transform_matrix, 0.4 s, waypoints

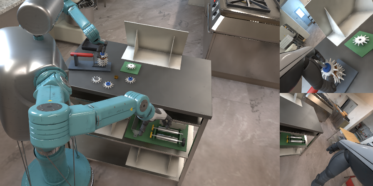R 386 -442 197, 0 0 -100, 100 0 0, 96, tips 15 -12 123, 21 106 124, 4 106 125. L 442 280 102, 1 -4 -100, -66 -75 3, 34, tips 16 -13 109, 15 -80 110, 6 -44 74. Base. Camera 2 -919 904, 40 64 -66, 88 -46 9
right matrix: 0.000 1.000 0.000 0.386 1.000 0.000 0.000 -0.442 0.000 0.000 -1.000 0.197; gripper: 0.096; thumb: 0.015 -0.012 0.123; index: 0.021 0.106 0.124; middle: 0.004 0.106 0.125
left matrix: 0.750 -0.661 0.011 0.442 -0.661 -0.750 -0.044 0.280 0.037 0.025 -0.999 0.102; gripper: 0.034; thumb: 0.016 -0.013 0.109; index: 0.015 -0.080 0.110; middle: 0.006 -0.044 0.074
base: 0.000 0.000 0.000

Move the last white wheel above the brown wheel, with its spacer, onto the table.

right matrix: -0.001 1.000 0.000 0.386 1.000 0.001 0.000 -0.442 0.000 0.000 -1.000 0.197
left matrix: 0.750 -0.661 0.012 0.442 -0.660 -0.750 -0.044 0.280 0.038 0.025 -0.999 0.097; thumb: 0.016 -0.013 0.110; index: 0.016 -0.080 0.110
